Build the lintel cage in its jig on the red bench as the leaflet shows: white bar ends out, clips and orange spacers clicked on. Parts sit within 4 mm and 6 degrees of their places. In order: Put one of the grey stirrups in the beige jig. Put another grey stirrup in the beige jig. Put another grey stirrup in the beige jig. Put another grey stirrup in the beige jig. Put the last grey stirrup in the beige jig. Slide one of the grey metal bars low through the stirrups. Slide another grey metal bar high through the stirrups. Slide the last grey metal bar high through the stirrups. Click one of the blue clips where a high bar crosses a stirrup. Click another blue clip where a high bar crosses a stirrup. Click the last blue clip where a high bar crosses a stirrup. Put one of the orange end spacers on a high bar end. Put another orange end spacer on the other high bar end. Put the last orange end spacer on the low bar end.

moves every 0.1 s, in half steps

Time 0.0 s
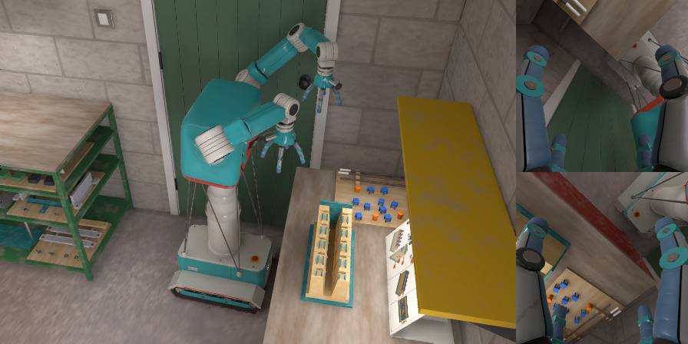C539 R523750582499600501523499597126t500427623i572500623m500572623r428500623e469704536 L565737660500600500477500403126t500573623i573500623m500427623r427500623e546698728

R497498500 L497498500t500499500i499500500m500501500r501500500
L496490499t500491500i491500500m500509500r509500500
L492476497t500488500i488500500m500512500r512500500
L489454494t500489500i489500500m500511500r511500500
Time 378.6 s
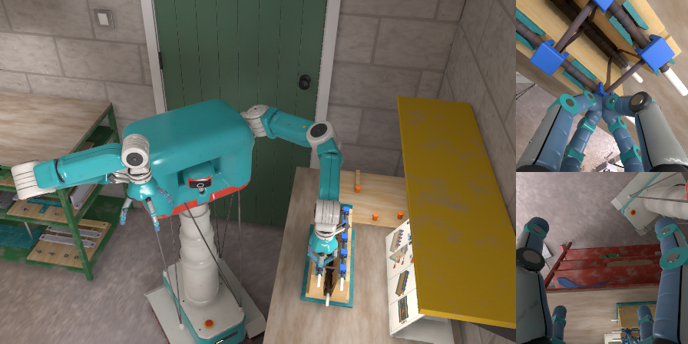C539 R422730489500600501585499552126t500427623i572500623m500572623r428500623e354698485 L551783491501600499598499480001t500507620i506500621m500493621r494500621e555716562

L498490499t500515503i516500503m500485503r484500503
Li516500502m500485502r484500502
Li513500502r487500502
hold
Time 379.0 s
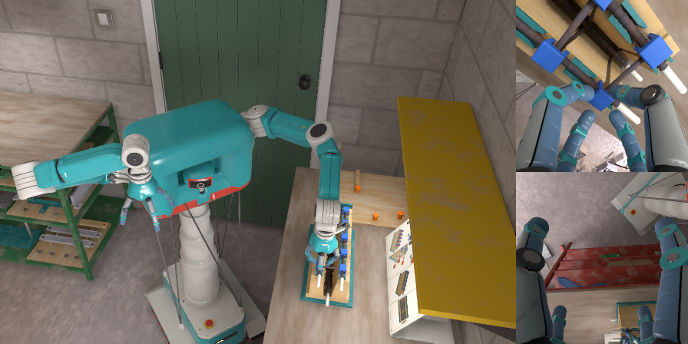C539 R422730489500600501585499552126t500427623i572500623m500572623r428500623e354698485 L551782490500600499598499480029t500521623i521500623m500479623r479500623e555716562

Lt500502500
L499498502
L499504502
L500512503
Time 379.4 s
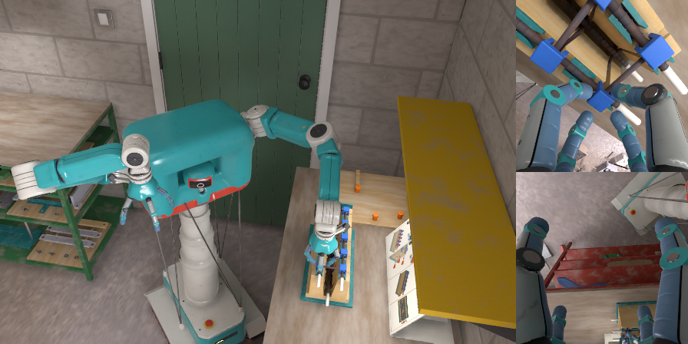C539 R422730489500600501585499552126t500427623i572500623m500572623r428500623e354698485 L551783490500600499598500480032t500523623i522500623m500478623r478500623e555716562

hold
L499500502
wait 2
L499498504
L499500504t500496500i496500500m500504500r504500500
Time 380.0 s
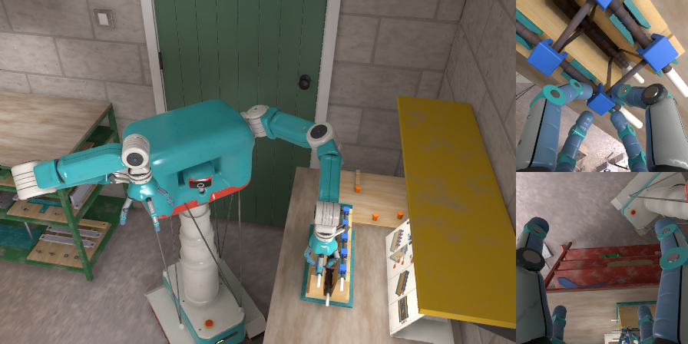C539 R422730489500600501585499552126t500427623i572500623m500572623r428500623e354698485 L551785491500600499598500480032t500523623i522500623m500478623r478500623e555717562

Lt500495500i495500500r505500500
Lt500495500i495500500m500505500r505500500
Lt500495500i495500500m500505500r505500500
Lt500495500i495500500m500505500r505500500
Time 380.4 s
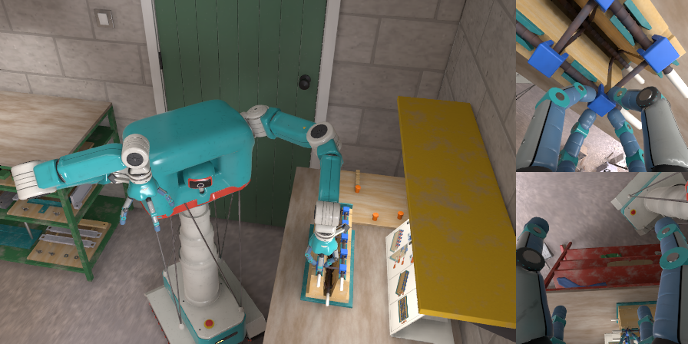C539 R422730489500600501585499552126t500427623i572500623m500572623r428500623e354698485 L551785491500600499598499480022t500517623i517500623m500482623r482500623e555717562

Lt500495500i495500500m500501500r506500500
Lt500499499i498500499m500503499r503500499
Lt500494497i490500495m500510495r510500495
Lt500489494i483500491m500518491r517500490
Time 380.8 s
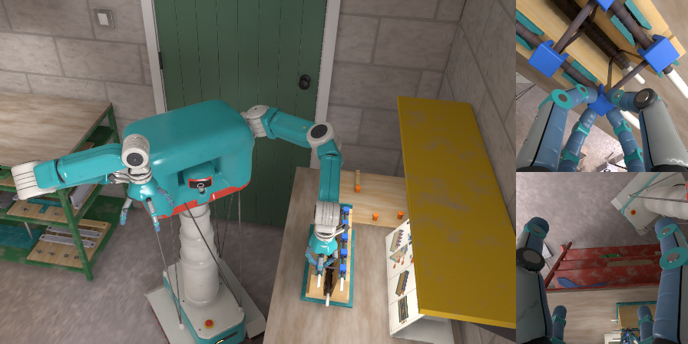C539 R422730489500600501585499552126t500427623i572500623m500572623r428500623e354698485 L551785491500600499598499480018t500515623i516500623m500483623r484500624e555717562

Lt500487492i480500488m500521488r520500487
Lt500487493m500520489r520500489
L499494502r519500489
L499492502i481500489
L499488502
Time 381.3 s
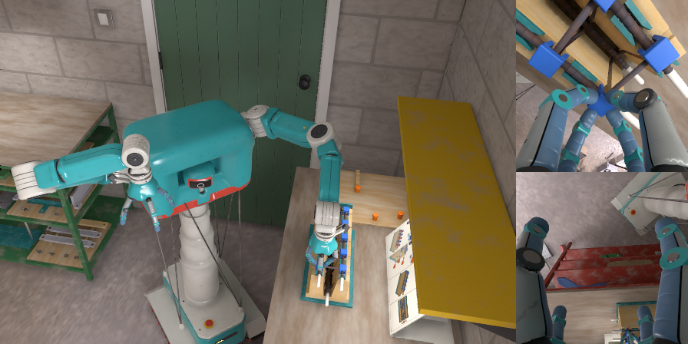C539 R423730489500600501585499552126t500427623i572500623m500572623r428500623e354698485 L551784491500600500598500480017t500514623i515500623m500484623r485500623e555717562

L499486502
hold
hold
hold
Rt500508500i492500500m500492500r508500500 L499502502t500494497i490500495m500510495r510500495
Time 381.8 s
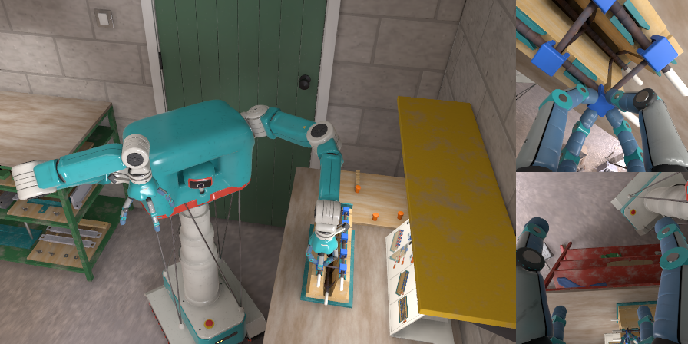C539 R422730489500600501585499552126t500428623i572500623m500572623r428500623e354698485 L551783491500600499598500480017t500514623i515500623m500484623r485500623e555716562

Rt500512500i488500500m500488500r512500500 L499508502t500500499i499500500m500501500r501500500
Rt500511500i489500500m500489500r511500500 L498506503t500502500i501500500m500499500r499500500
Rt500509499i490500499m500490499r510500499 L498498503t500503500i502500500m500497500r498500500
Rt500506500i490500500m500490500r510500500 L499482502t500503500i503500500m500496500r497500500
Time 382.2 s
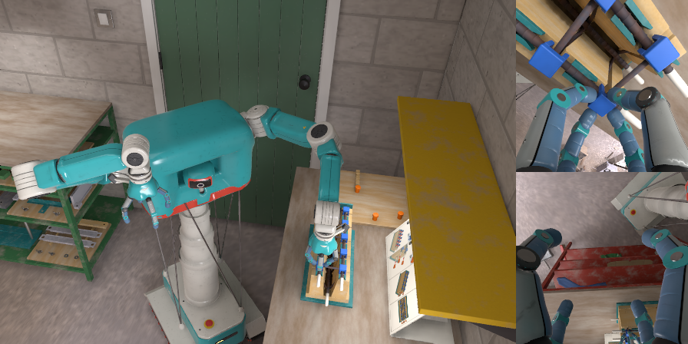C539 R422730489500600501585499552102t500442623i557500623m500557623r443500623e354698485 L551784491500600499598500480022t500517623i517500623m500482623r482500623e555717562

Rt500505500i489500500m500489500r511500500 L499462504t500506500i507500500m500493500r493500500
Rt500505500i488500500m500488500r512500500 L498448519m500495500
Rt500506500i489500500m500489500r511500500 L495444536t500504500
Rt500508500i489500500m500489500r511500500 L493444561
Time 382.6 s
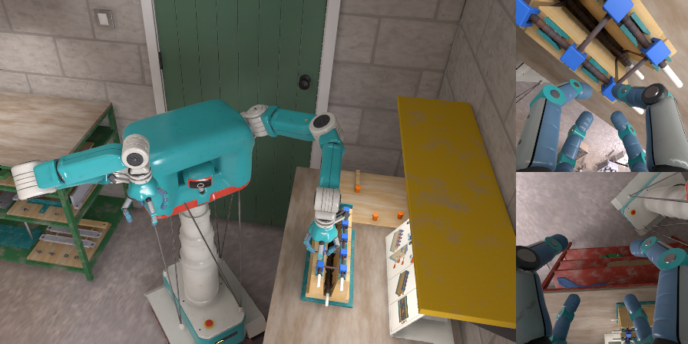C539 R422730489500600501585499552082t500449623i544500623m500544623r456500623e354698485 L551774496501600499598499480033t500523623i523500623m500477623r476500623e557710567

Rt500508500i488500500m500488500r512500500 L490446578
Rt500509500i488500500m500488500r512500500 L489446590502502501500
Rt500509500i488500500m500488500r512500500 L489446593
Rt500512500i487500500m500487500r513500500 L490446591
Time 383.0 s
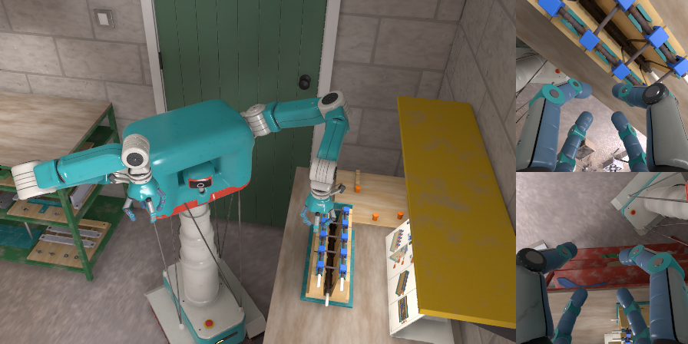C539 R422730489500600501585499552057t500460623i531500624m500531624r469500624e354698485 L548762516500600499598499479034t500523623i524500623m500476623r476500624e565700584

Rt500512500i494500500m500494500r506500500 L490446591502502501500
Rt500512500i494500500m500494500r506500500 L490446591
Rt500505500i497500499m500497499r503500499 L489446590e509472583
Rt500509496i483500493m500483493r517500493 L487444591
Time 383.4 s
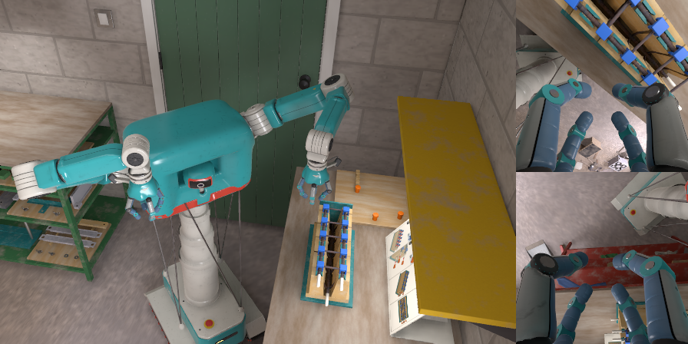C539 R422730489500600501585499552038t500472623i523500623m500523623r477500623e354698485 L546751536500600499598500478034t500523623i524500623m500476623r476500624e569694602

Rt500504500i498500500m500498500r502500500 L489444593502502501500
Rt500507498i492500497m500492497r508500497 L490446591
Rt500514494i484500491m500484491r516500491 L490448588
Rt500501500i501500500m500501500r499500500 L490450581
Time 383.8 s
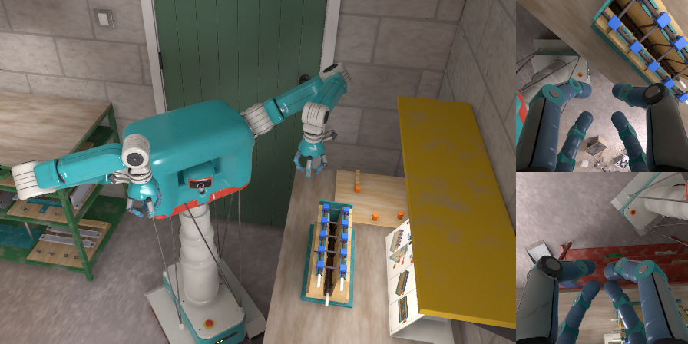C539 R422730489500600501585499552011t500484619i509500617m500509617r491500617e354698485 L544739556500600499597500478034t500523623i524500623m500476623r476500624e570692622

Rt500496503i510500504m500510504r490500504 L490456571503502500500
L494470551
L497482530
L497490513
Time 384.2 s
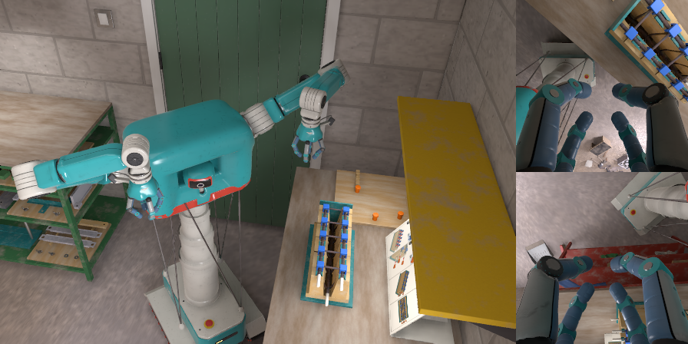C539 R422730489500600501585499552030t500478623i521500623m500521623r479500623e354698485 L543734565500600500597500477034t500523623i524500623m500476623r476500624e569694631

L499494504500500500500
hold
L500498500
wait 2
R499496502 L500498500
hold
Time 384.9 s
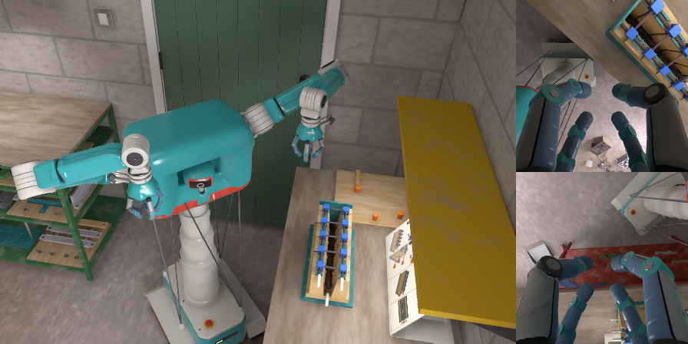C539 R422730490500600501585499552031t500477623i522500623m500522623r478500623e354698485 L543734565500600500597500477034t500523623i524500623m500476623r476500624e569694632

R499496502
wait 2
B499500503
B495500511
B490500524
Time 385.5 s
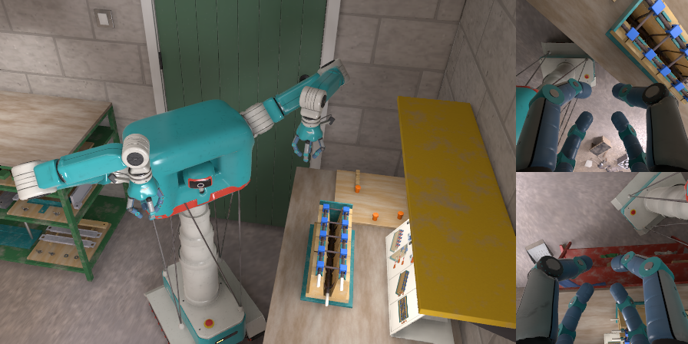C539 R423730490500600501585499553031t500477623i522500623m500522623r478500623e354698485 L543734567500600501598500478034t500523623i524500623m500476623r476500624e568694634

B486500536
R498496506 B482501547
R502498501 L500498503 B477502557
B473502569
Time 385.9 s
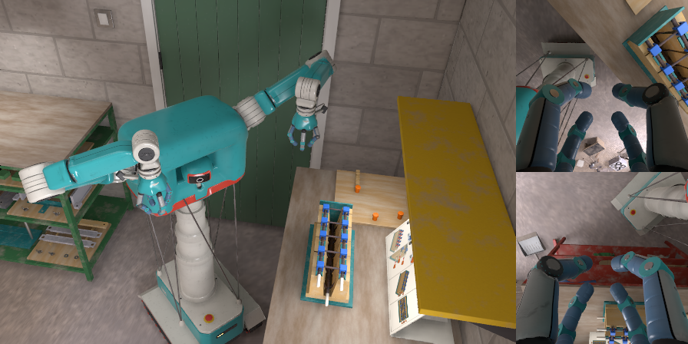C539 R429730495500600501579499562031t500477623i522500623m500522623r478500623e361698482 L540734584500600500599500489034t500523623i524500623m500476623r476500624e558694653

B471503582
R500496503 B470504591
R503498500 L502498501 B468504601
B467505606
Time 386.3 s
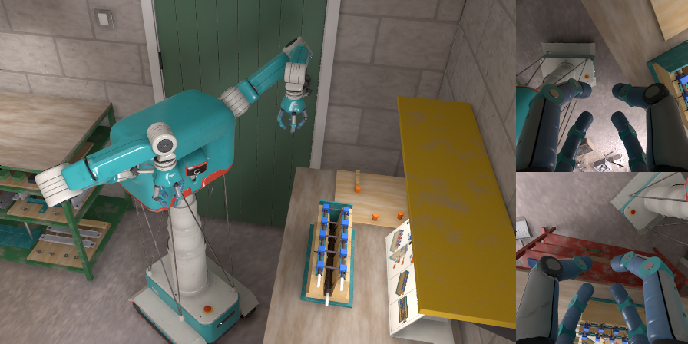C539 R439730504500600501566499575031t500477623i522500623m500522623r478500623e375698479 L531734613500600500600500507034t500523623i524500623m500476623r476500624e535694684

B468507604
B469509598
B471509595
B473511590
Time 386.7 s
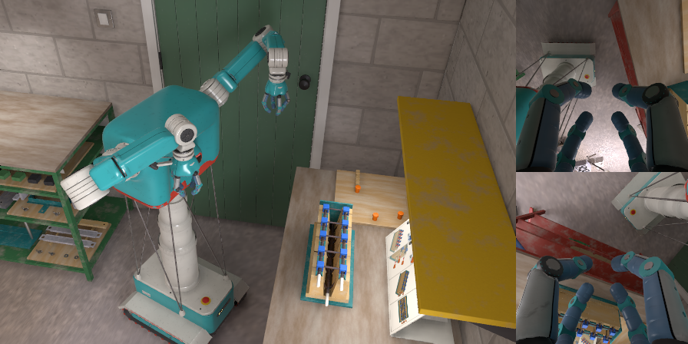C539 R449730515500600501549499587031t500477623i522500623m500522623r478500623e392698477 L516734641500600500596500528034t500523623i524500623m500476623r476500624e506694711

B476513579
B480514569
B485515558
L501500498 B490516543
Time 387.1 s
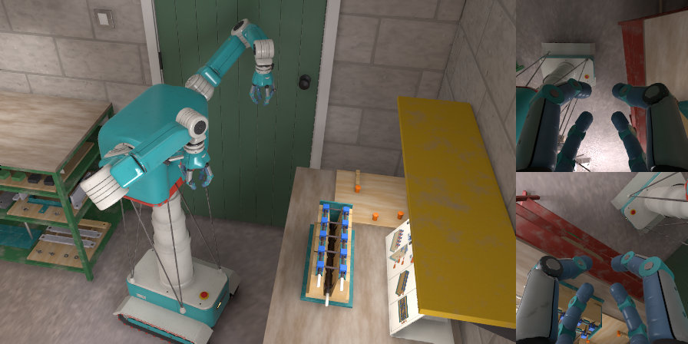C539 R455730524500600501536499593031t500477623i522500623m500522623r478500623e405698478 L505734657500600500591500541034t500523623i524500623m500476623r476500624e485694726

R500498500 L501498498
R498498499 L502498497
R497498498
hold
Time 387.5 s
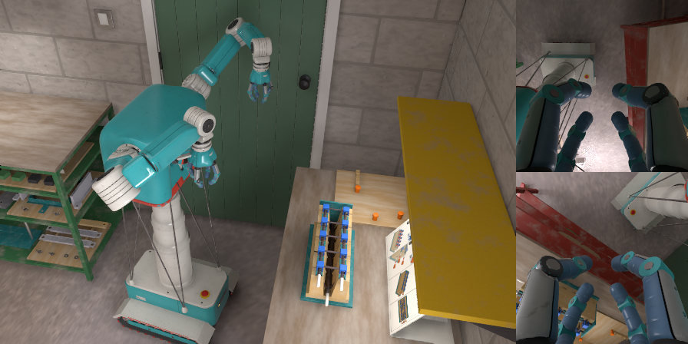C539 R459730525499600501532499595031t500477623i522500623m500522623r478500623e409698478 L503734661500600500589500545034t500523623i524500623m500476623r476500624e480694728

hold
hold
hold
hold
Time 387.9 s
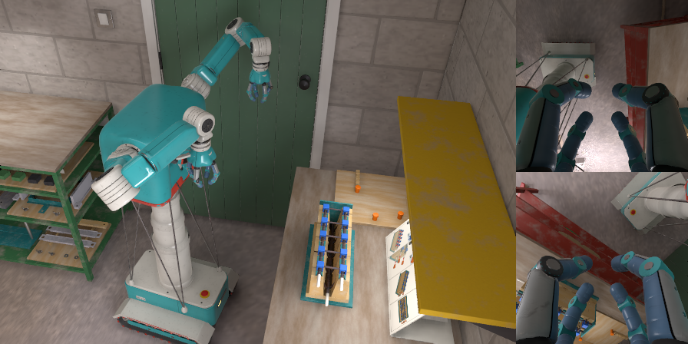C539 R459730525499600501532499595031t500477623i522500623m500522623r478500623e409698478 L503734661500600500589500545034t500523623i524500623m500476623r476500624e480694729

hold
hold
B501500502
B505500510
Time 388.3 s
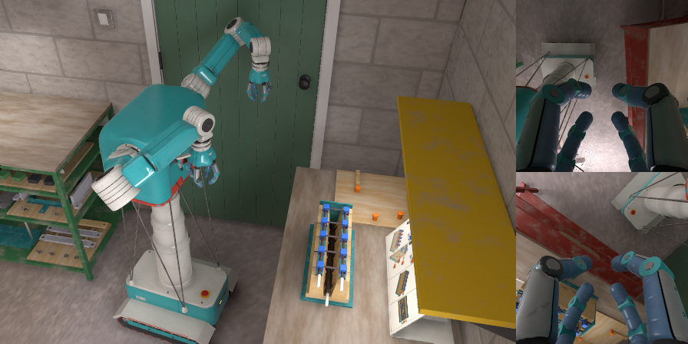C539 R459730525500600501532499595031t500477623i522500623m500522623r478500623e410698478 L503734661500600500589500545034t500523623i524500623m500476623r476500624e480694729

B508500522
B512501531
R502498501 L499498502 B517502538
B523504546
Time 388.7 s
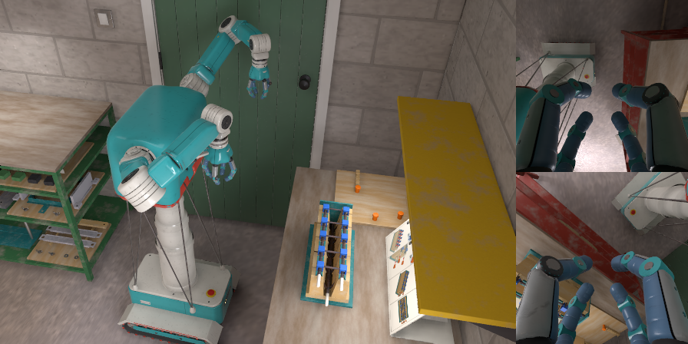C539 R474730530500600501521499598031t500477623i522500623m500522623r478500623e431698477 L502734669500600500584500555034t500523623i524500623m500476623r476500624e472694734

L503500502 B526504553
B529505556
B532507558
B533509556
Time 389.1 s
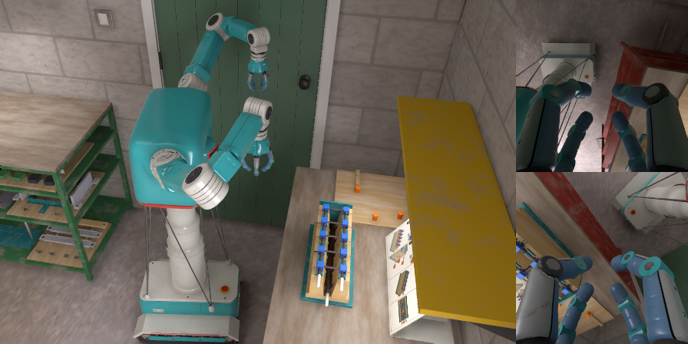C539 R504730542499600501499499600031t500477623i522500623m500522623r478500623e473698481 L501734685500600500570500572034t500523623i524500623m500476623r476500624e458694741

B532511556
B532513553
R497496500 B531515547
B527516540
